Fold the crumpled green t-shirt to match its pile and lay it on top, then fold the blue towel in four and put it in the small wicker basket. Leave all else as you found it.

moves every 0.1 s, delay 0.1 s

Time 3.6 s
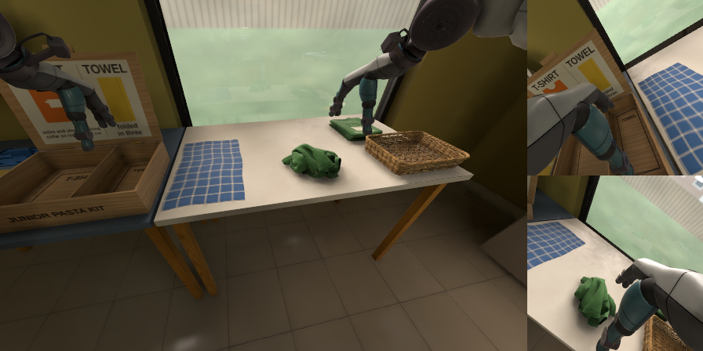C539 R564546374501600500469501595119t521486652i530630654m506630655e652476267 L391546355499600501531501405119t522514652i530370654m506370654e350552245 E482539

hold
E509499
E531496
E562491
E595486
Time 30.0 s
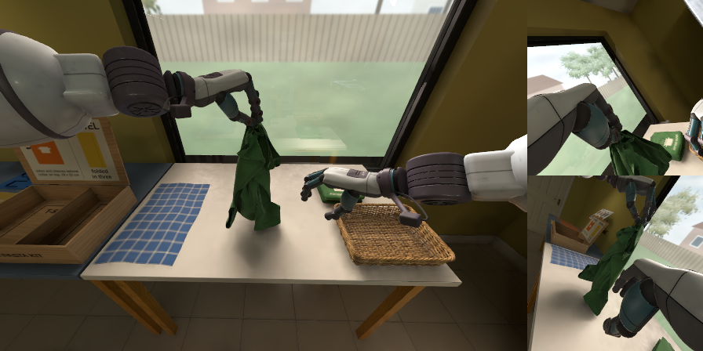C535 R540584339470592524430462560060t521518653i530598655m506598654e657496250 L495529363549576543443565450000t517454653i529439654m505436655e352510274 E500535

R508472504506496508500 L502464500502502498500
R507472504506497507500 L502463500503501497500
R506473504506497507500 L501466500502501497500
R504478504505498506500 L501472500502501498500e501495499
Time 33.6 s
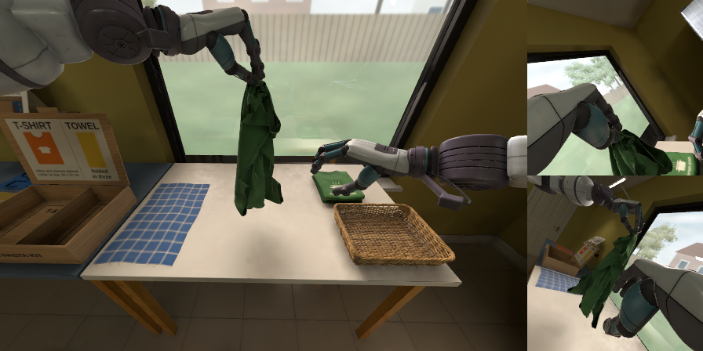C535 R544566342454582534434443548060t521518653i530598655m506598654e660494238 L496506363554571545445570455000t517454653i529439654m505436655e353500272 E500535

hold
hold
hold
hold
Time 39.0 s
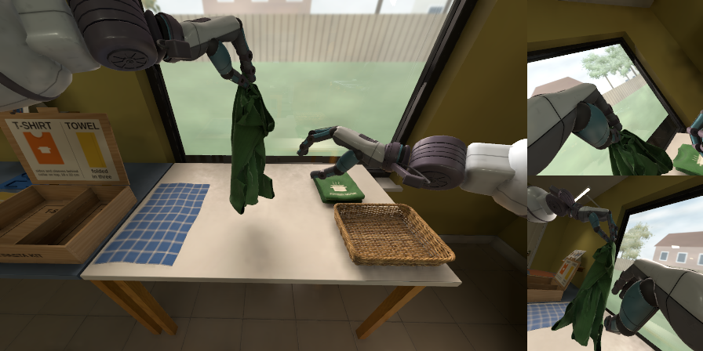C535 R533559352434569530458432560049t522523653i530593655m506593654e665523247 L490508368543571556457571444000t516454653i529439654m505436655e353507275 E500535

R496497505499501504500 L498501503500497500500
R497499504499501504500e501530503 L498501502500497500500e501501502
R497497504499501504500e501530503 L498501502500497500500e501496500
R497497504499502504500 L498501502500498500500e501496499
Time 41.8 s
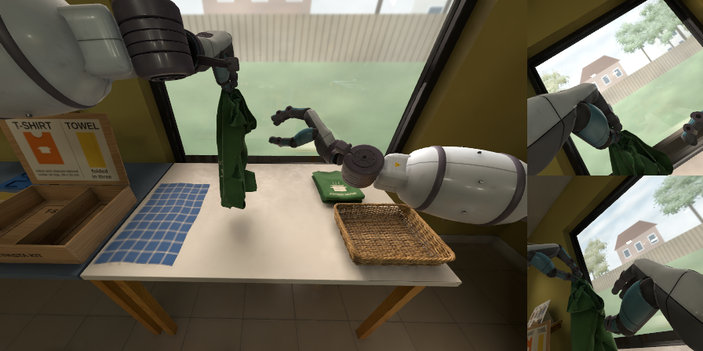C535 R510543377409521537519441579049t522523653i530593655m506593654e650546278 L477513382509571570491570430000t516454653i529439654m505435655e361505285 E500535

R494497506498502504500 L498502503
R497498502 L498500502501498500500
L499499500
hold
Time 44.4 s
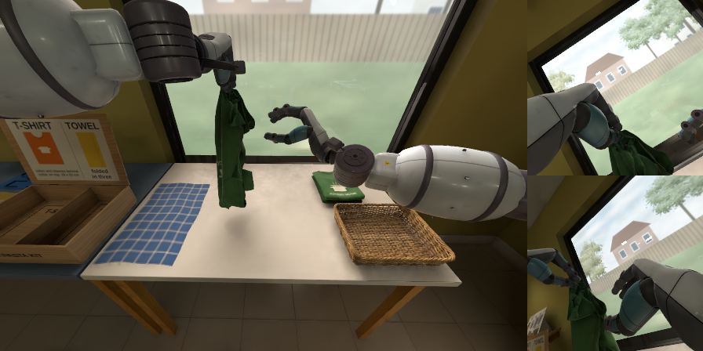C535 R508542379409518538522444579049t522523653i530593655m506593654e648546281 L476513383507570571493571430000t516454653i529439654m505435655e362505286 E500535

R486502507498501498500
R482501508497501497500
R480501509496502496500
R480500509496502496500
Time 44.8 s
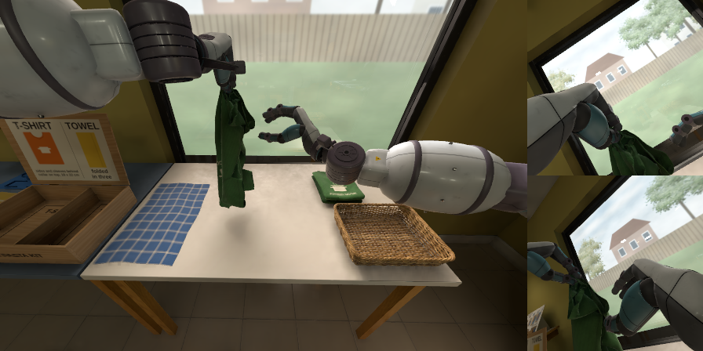C535 R501543382410522539522446581049t521523653i530593655m506593654e643541287 L476513383507570571493571430000t516454653i529439654m505435655e362505286 E500535

R480501509497502496500
R481501508497502496500
R484501507497501497500
R489500505498501498500
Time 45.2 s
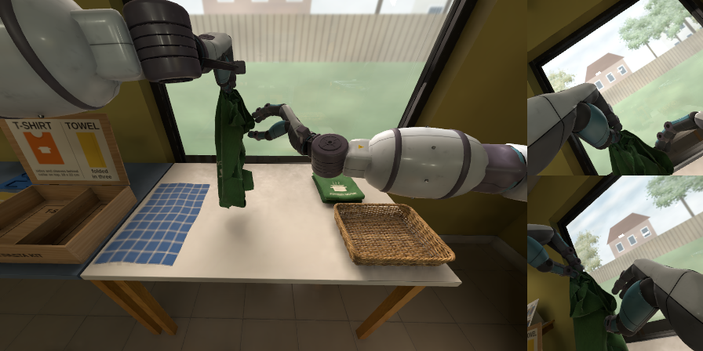C535 R494544385413528540521448583049t522523653i530593655m506593654e637535293 L476513383507570571493571430000t516454653i529439654m505435655e362505286 E500535

R495500502
hold
hold
R500500500
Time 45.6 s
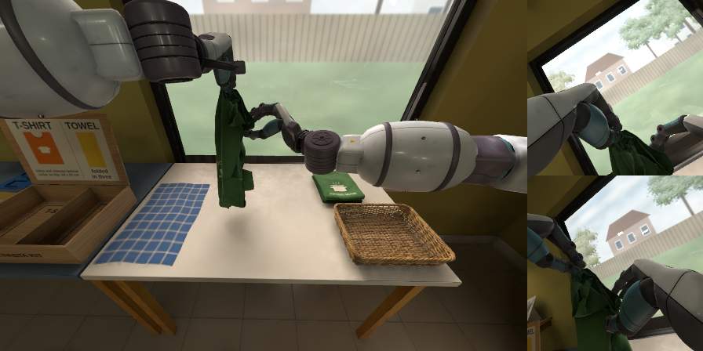C535 R491544386413530540521449584049t522523653i530593655m506593654e635533296 L477513383507570571493571430000t516454653i529439654m505435655e362505286 E500535

hold
Rt500502500i500498500m500499500
Rt500505500i500495500m500495500
Ri500495500
Rt500504500i500495500m500495500
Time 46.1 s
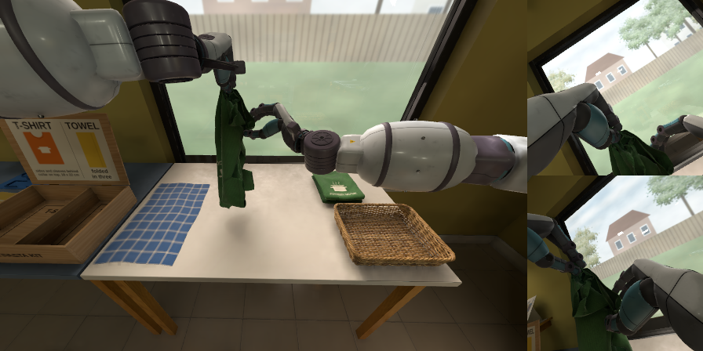C535 R491544387413530540521449584044t522526653i530590655m506590654e635533296 L476513383507570571493571430000t516454653i529439654m505435655e362505286 E500535

Rt500504500i500495500m500495500
Rt500504500i500495500m500495500
Rt500504500i500495500m500495500
Rt500504500i500495500m500495500
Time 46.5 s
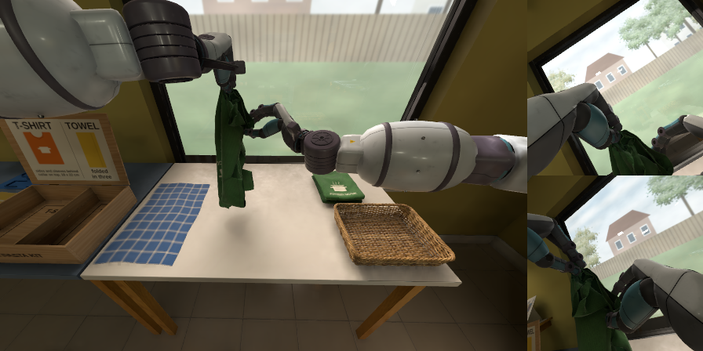C535 R491544387413530540521449584032t522531653i530583655m506583654e635533296 L476513383507570571493571430000t516454653i529439654m505435655e362505286 E500535

Rt500504500i500495500m500495500
Rt500504500i500495500m500495500
Rt499505500i500494500m500495500
Rt499505500i500494500m500495500
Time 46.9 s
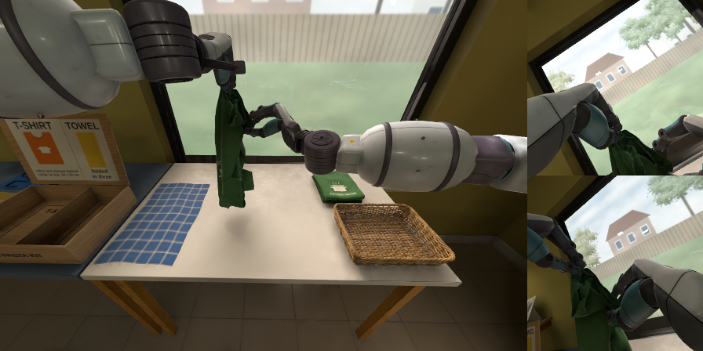C535 R491544387413530540521449584023t522535653i530578655m506578654e635533296 L476513383507570571493571430000t516454653i529439654m505435655e362505286 E500535

Rt500505500i500494500m500495500
Rt500505500i500494500m500495500
Rt500505500i500494500m500495500
Rt500505500i500494500m500495500
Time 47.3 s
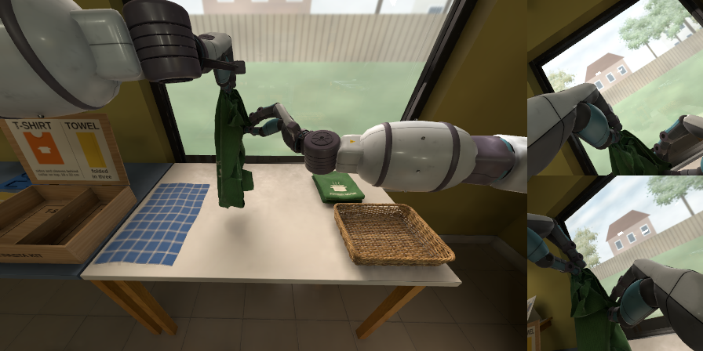C535 R491544387413530540521449584010t521541653i530571655m506572654e635533296 L476513383507570571493571430000t516454653i529439654m505435655e362505286 E500535

Rt500505500i500493500m500495500
Rt500505500i500493499m500495500
Rt500505500i500494499m500495500
Rt500506500m500495500
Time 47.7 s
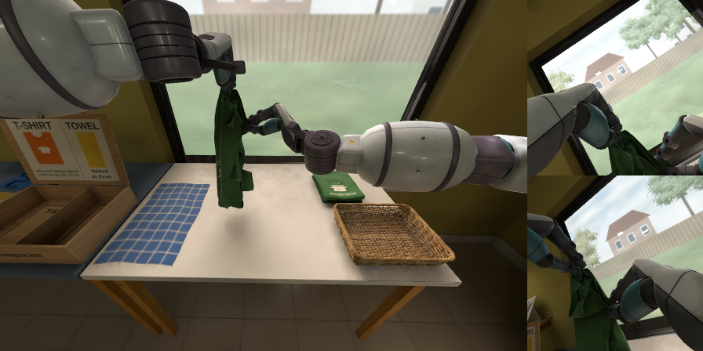C535 R491544387413530540521449584000t522545654i530564655m506566655e635533296 L476513383507570571493571430000t516454653i529439654m505435655e362505286 E500535

Rt500508499m500495500
Rt500508498i500493498m500498499
Rt501518494i499486495m500495497
Rt503527490i498480492m500492496
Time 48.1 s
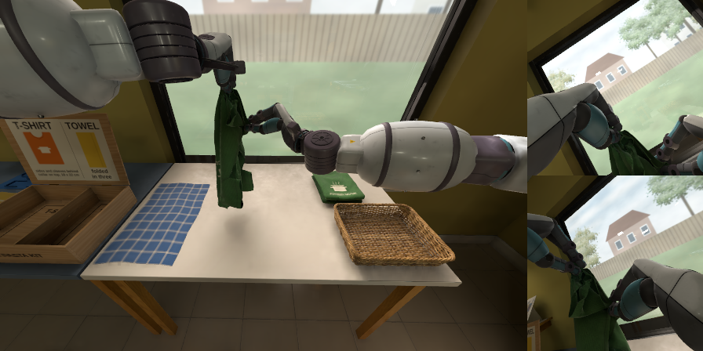C535 R491544387413530540521449584000t521547654i530565656m506562655e635533296 L476513383507570571493571430000t516454653i529439654m505435655e362505286 E500535

Rt503531488i498479491m501491496
Rt504530488
hold
hold
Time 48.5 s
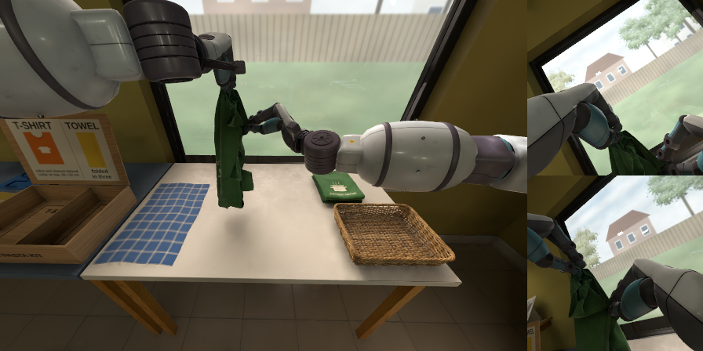C535 R491544387413530540521449584000t521548654i530564655m507562655e635533296 L476513383507570571493571430000t516454653i529439654m505435655e362505286 E500535

hold
R502496499501500497500
R505491498501499494500
R507486497502498492500
R508483497503498490500
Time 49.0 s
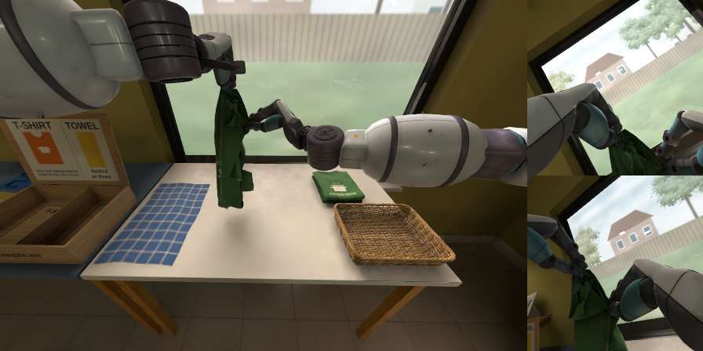C535 R492542386415535540517447583000t521548654i530564655m507562655e635529294 L477514383507570571493571430000t516454653i529439654m505435655e362505286 E500535

R509481496504498488500
R510481496504498488500
R510482496503498488500
R509482497503498488500
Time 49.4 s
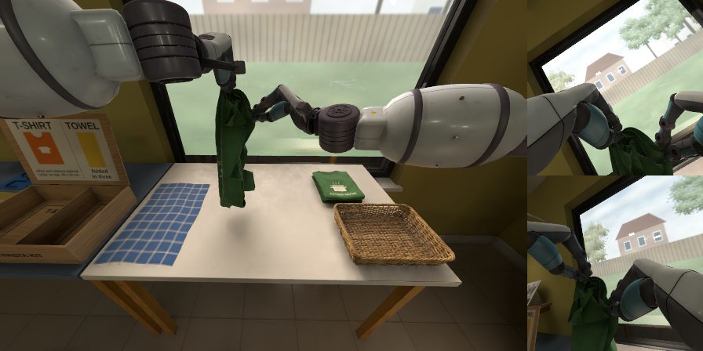C535 R496535384420546539506441580000t521548654i530564655m507562655e638516290 L476513383507570571493571430000t516454653i529439654m505435655e362505286 E500535

R509482497504498488500
R509482496504498488500
R509482496503498488500
R508482496503498487500
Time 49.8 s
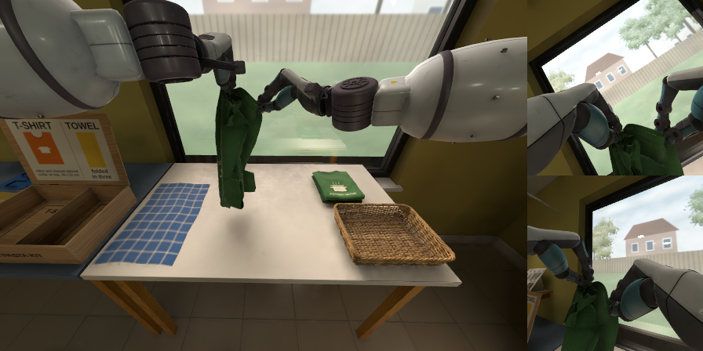C535 R501526383429558540491436576000t521548654i530564655m507562655e638496281 L476513383507570571493571430000t516454653i529439654m505435655e362505286 E500535

R508482496503498487500
R508482496503498488500
R507485497503498491500
R505489498502499493500
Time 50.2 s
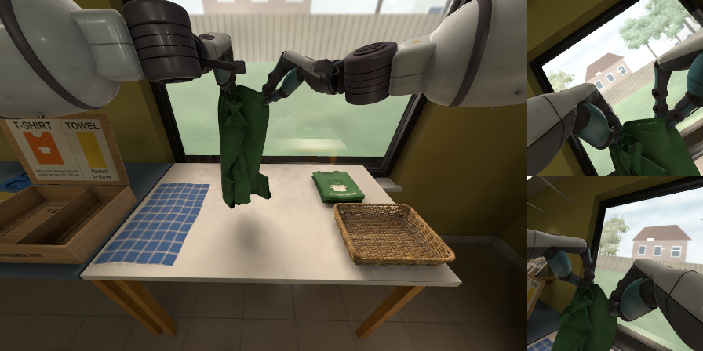C535 R505520381438567541479435573000t521548654i530564655m507562655e635483275 L477513383507570571493571430000t516454653i529439654m505435655e362505286 E500535

R503495500
R501499500
L500500500499500500500
R500500500 L500500500
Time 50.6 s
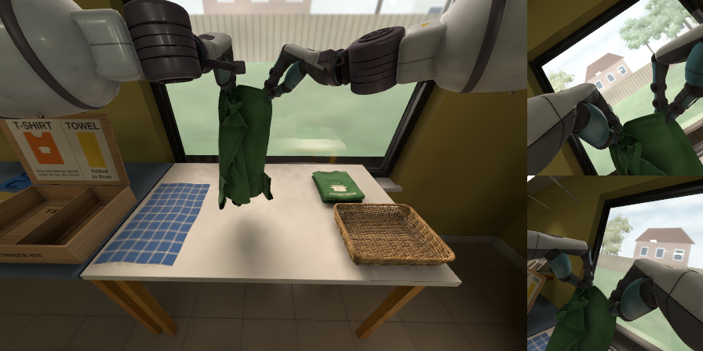C535 R506518381441569541475436572000t521548654i530564655m507562655e634477271 L477514383507571570493571430000t516454653i529439654m505435655e362505286 E500535

hold
hold
hold
hold
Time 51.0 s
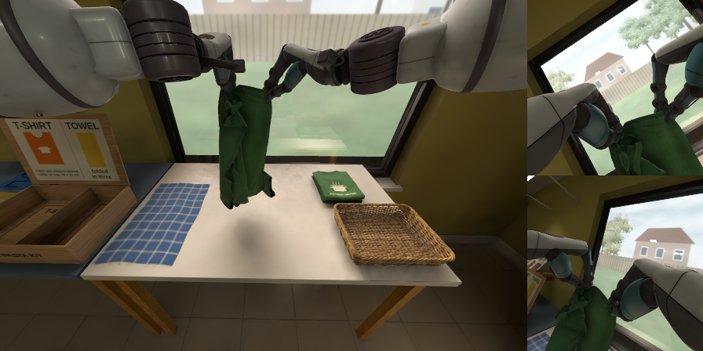C535 R506518381441569541476436572000t521548654i530564655m507562655e633477272 L476513383507571570493570429000t516454653i529439654m505435655e362505286 E500535

hold
hold
hold
hold
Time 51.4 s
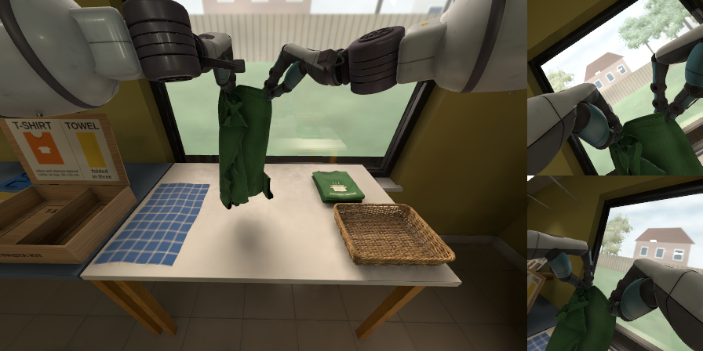C535 R506518381441569541476436572000t521548654i530564655m507562655e633477271 L476514383507571570493570429000t516454653i529439654m505435655e362505286 E500535

hold
hold
hold
R500493499501500498500 L502501499500502500500
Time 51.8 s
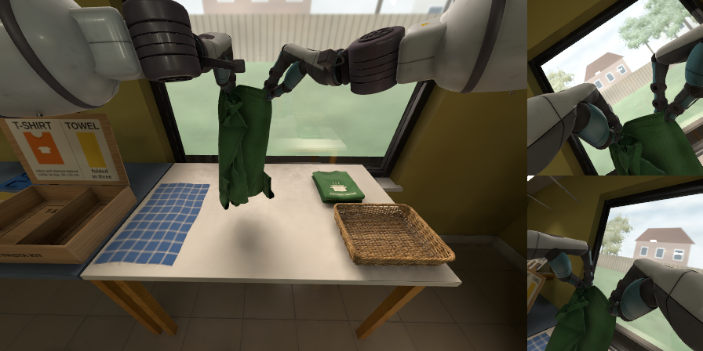C535 R506518381441569541476436572000t521548654i530564655m507562655e633477272 L476514383507571570493570429000t516454653i529439654m505435655e362505286 E500535

R499485497501500497500 L504502498500504500500
R497475495501500496500 L505502495500505500500
R497470493502501495500 L506503493500506500500
R497467492502501494500 L508503493500508500500
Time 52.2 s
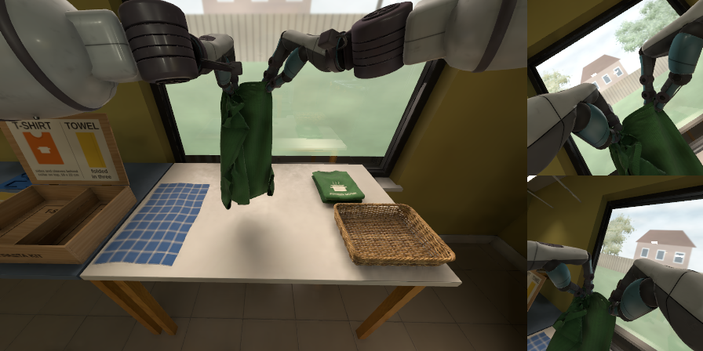C535 R505509379445571543472435571000t521548654i530564655m507562655e628466265 L479515381512571569488570430000t516454653i529439654m505435655e361506285 E500535

R497468493502501494500 L508504495500508500500
R497473495502501495500 L507503496500506500500
R499481498501501497500 L505503498500505499500
R500491499
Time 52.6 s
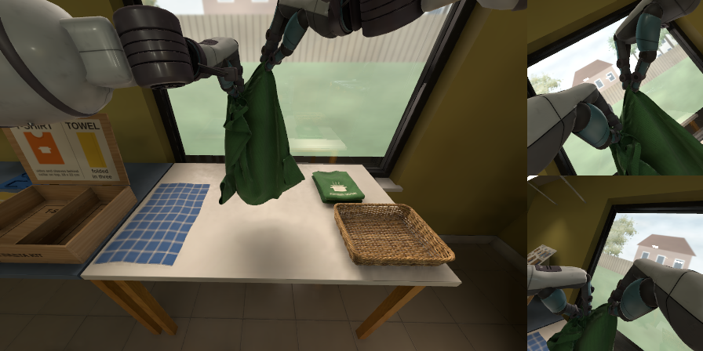C535 R505498377450574546469436570000t521548654i530564655m507562655e622454258 L482516379518571568482570432000t516454653i529439654m505435655e360508284 E500535

hold
hold
L500500500
hold
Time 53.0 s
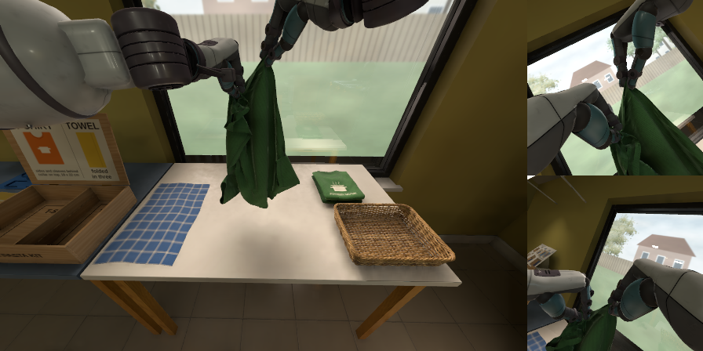C535 R504497377450574546469436570000t521548654i530564655m507562655e619451256 L483516379519571568481571432000t516454653i529439654m505435655e359509283 E500535

hold
Lt507482494i500507497m501503497
Lt505504499i501487501m501488500
Lt505522501i501472501m501475500
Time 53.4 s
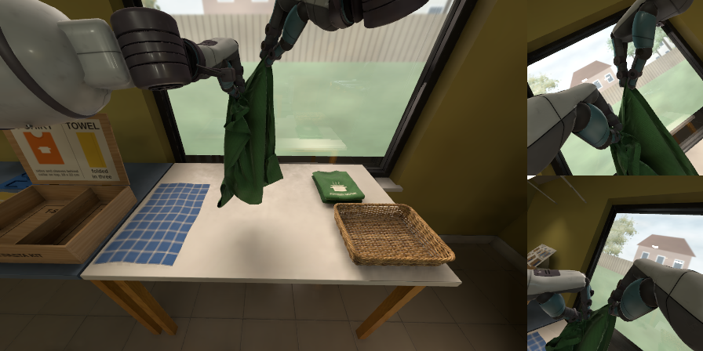C535 R504497377450574546469436570000t521548654i530564655m507562655e620452256 L483516379519571568481571432000t516454653i529439654m505434655e359509283 E500535

Lt505526501i500473501m501478500
Li500482499m500486499
Lt500508499i500489499m500492499
Li500495499
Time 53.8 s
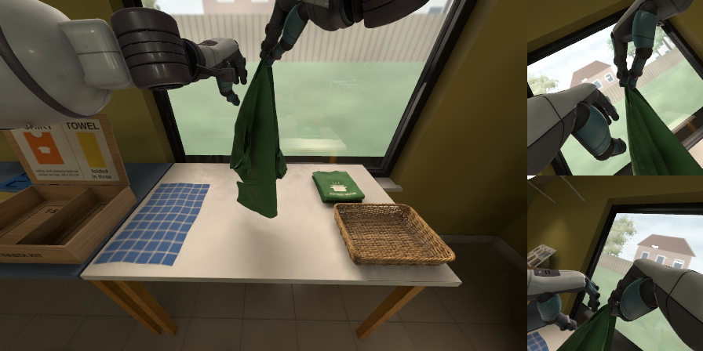C535 R504497377450574546469436570000t521548654i530564655m507562655e620452256 L482516379519571568481571432048t522478653i530410654m506410654e359509283 E500535

Lt500499500
hold
hold
hold
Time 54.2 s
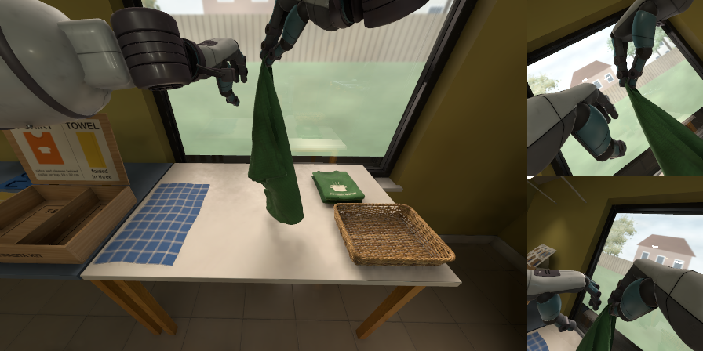C535 R504497377450574546469436570000t521548654i530564655m507562655e620452256 L483516379519571568481571432050t522477653i530407654m506407654e359509283 E500535

hold
hold
hold
hold
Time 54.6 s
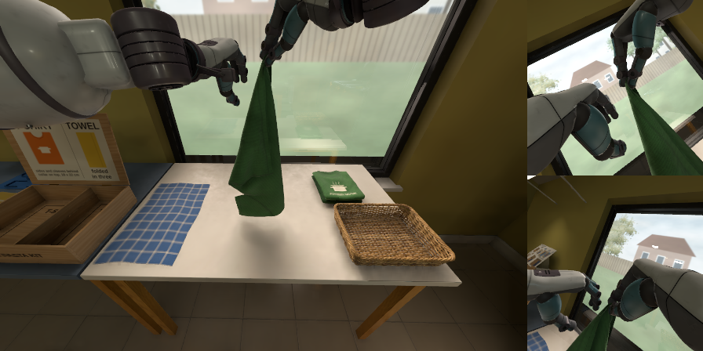C535 R504497377450574546469436570000t521548654i530564655m507562655e620452256 L483516379519571568481571432050t522477653i530407654m506407654e359509283 E500535

hold
L493500494500502500500e492500490
L484500488500504500500e482503479
L477499482500506499500e476508471
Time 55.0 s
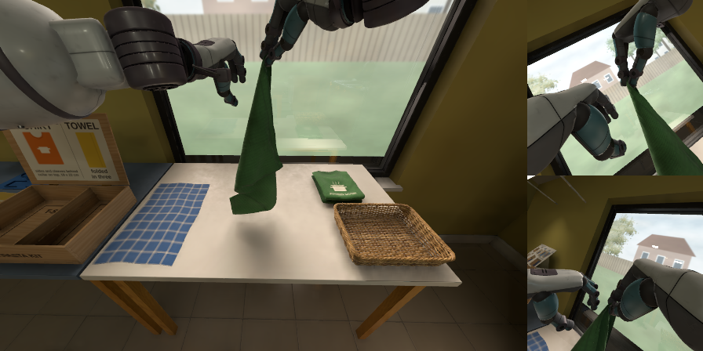C535 R504497377450574546469436570000t521548654i530564655m507562655e619451256 L480516377520571568480571432050t522477653i530407654m506407654e357509282 E500535

L475500479500506497500e474511467
L479503481498505492500e476516470
L485506485496503488500
L490511487496502486500
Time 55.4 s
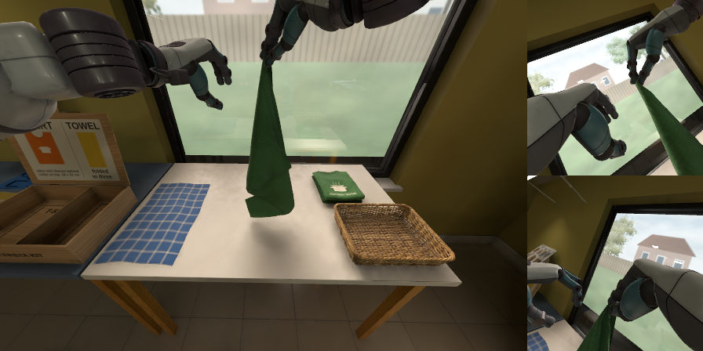C535 R504497377450574546469436570000t521548654i530564655m507562655e620452257 L472517369531570565480571433050t522477653i530407654m506407654e347514269 E500535

L491514488496502485500
L491519488496502484500
L490522489497501484500
L492527490497501485500
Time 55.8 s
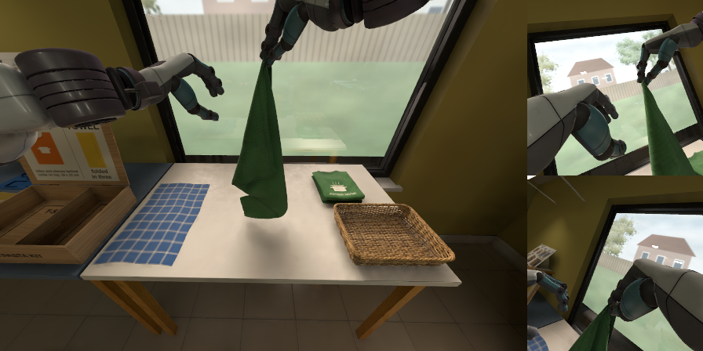C535 R504497377450574546469436570000t521548654i530564655m507562655e620452256 L469523363548564560495570429050t522477653i530407654m506407654e340523261 E500535

L493530491496502485500
L494534492496502485500e491523482
L495537494496502485500e494521485
L496541496496502485500
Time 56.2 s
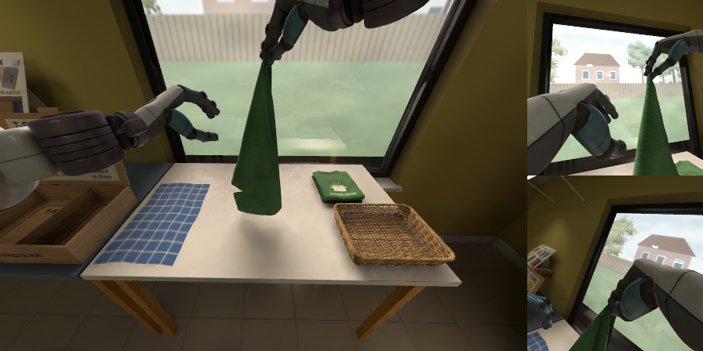C535 R504497377450574546469436570000t521548654i530564655m507562655e620452256 L466538359564554555510565425050t522477653i530407654m506407654e335537251 E500535

L496542497496501485500
L498537498497501488500
L499527499498501491500
L500514500
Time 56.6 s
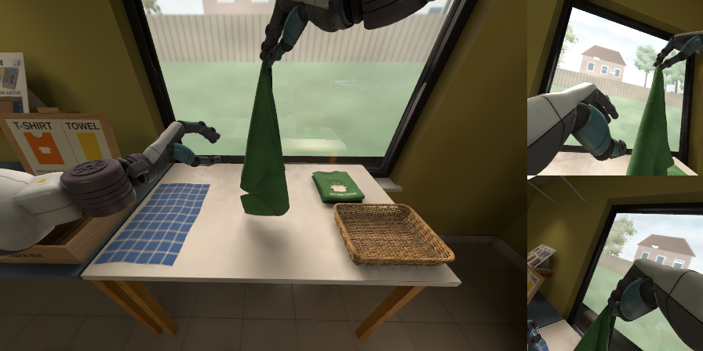C535 R504497377450574546469436570000t521548654i530564655m507562655e620452256 L465553358574543551520559421050t522477653i530407654m506407654e334547248 E500535

hold
L501500499500500500500
hold
hold
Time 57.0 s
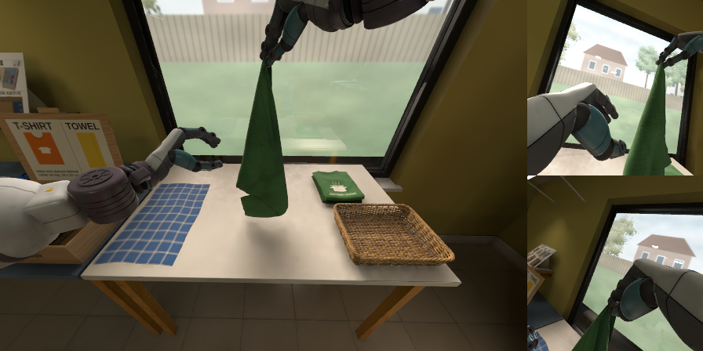C535 R504497377450574546469436570000t521548654i530564655m507562655e620452256 L466554358575543551520558421050t522477653i530407654m506407654e334548248 E500535

hold
hold
hold
hold
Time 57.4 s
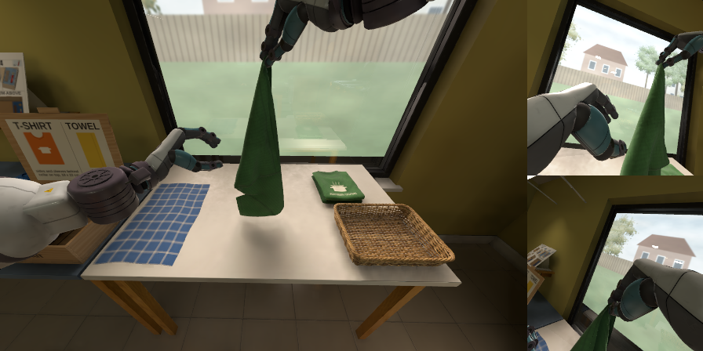C535 R504497377450574546469436570000t521548654i530564655m507562655e620452256 L466554358575543551520558421050t522477653i530407654m506407654e334548248 E500535

hold
hold
hold
hold
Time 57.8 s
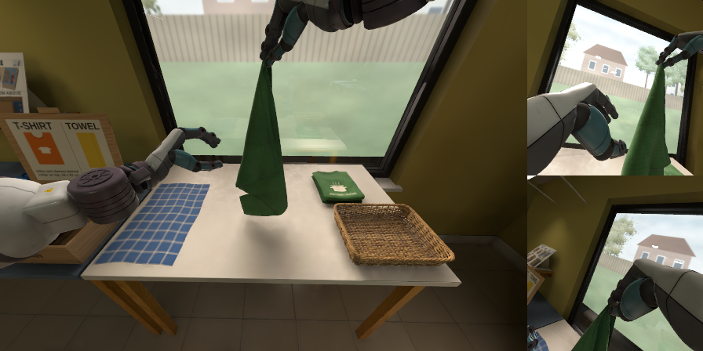C535 R504497377450574546469436570000t521548654i530564655m507562655e620452256 L466554358575543551520558421050t522477653i530407654m506407654e334548248 E500535

hold
hold
hold
hold
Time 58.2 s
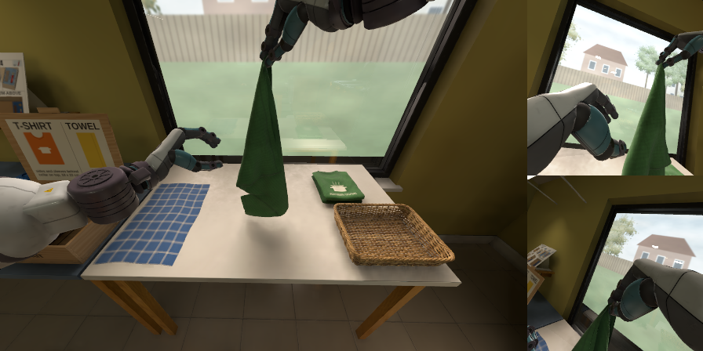C535 R504497377450574546469436570000t521548654i530564655m507562655e620452256 L466554358575543551520558421050t522477653i530407654m506407654e334548248 E500535

hold
hold
hold
hold
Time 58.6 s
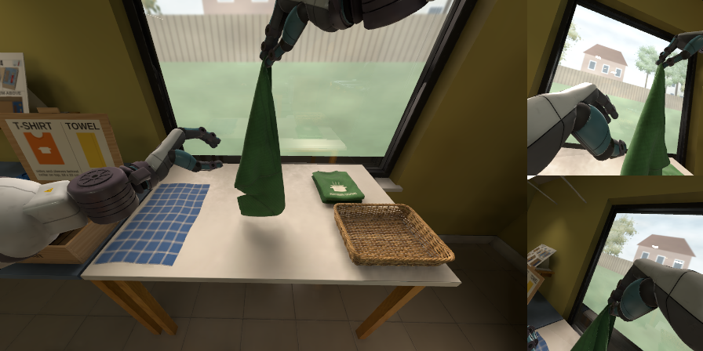C535 R504497377450574546469436570000t521548654i530564655m507562655e620452256 L466554358575543551520558421050t522477653i530407654m506407654e334548248 E500535

hold
hold
hold
hold
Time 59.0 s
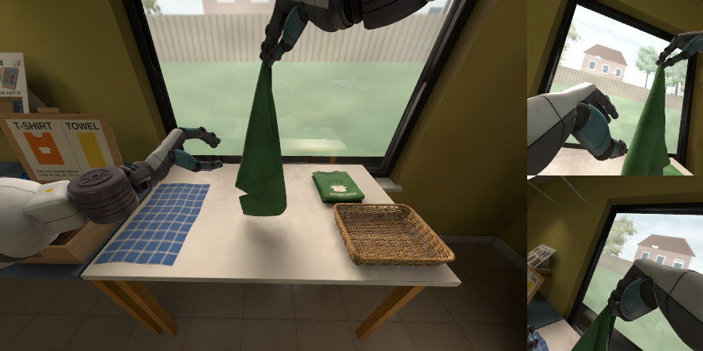C535 R504497377450574546469436570000t521548654i530564655m507562655e620452256 L466554358575543551520558421050t522477653i530407654m506407654e334548248 E500535

hold
hold
hold
hold
hold
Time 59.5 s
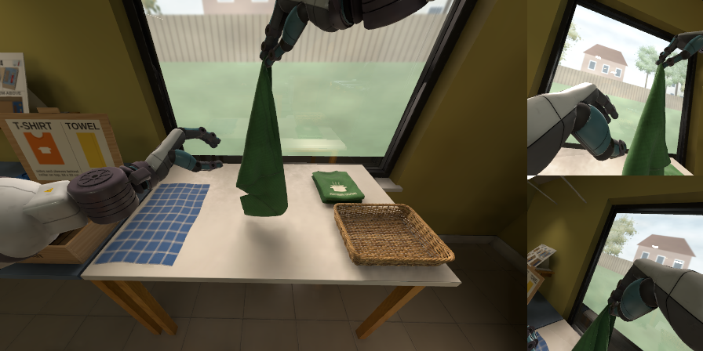C535 R504497377450574546469436570000t521548654i530564655m507562655e620452256 L466554358575543551520558421050t522477653i530407654m506407654e334548248 E500535

hold
hold
hold
hold
R505495497501500500500
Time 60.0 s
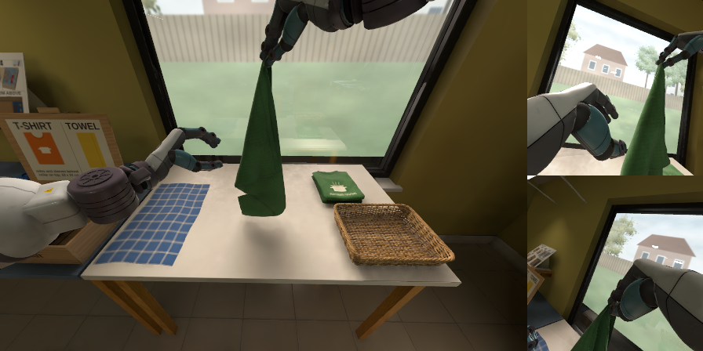C535 R504497377450574546469436570000t521548654i530564655m507562655e620452256 L466554358575543551520558421050t522477653i530407654m506407654e334548248 E500535

R510489493
R516483489501500500500
R520479485501500500500
R522479484501500500500
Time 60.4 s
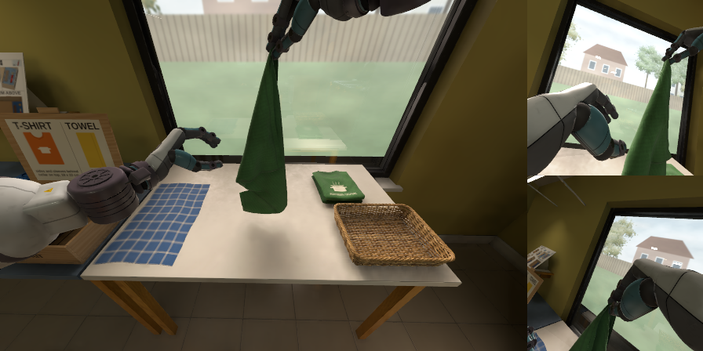C535 R511491373450573547469434569000t521548654i530564655m507562655e623450248 L466554358575543551520558421050t522477653i530407654m506407654e334548248 E500535

R523480484501500501500 L500500500
R523483485501500501500
R523486485501500500500
R523489484502500500500
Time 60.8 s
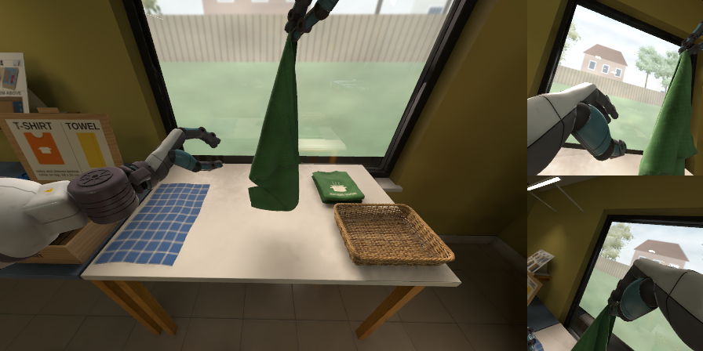C535 R519484367449571548470433568000t521548654i530564655m507562655e627450239 L465554358575543551520558421050t522477653i530407654m506407654e334548248 E500535

R523491483
R525494483501500501500
R525495483501500501500
R525497483501500500500
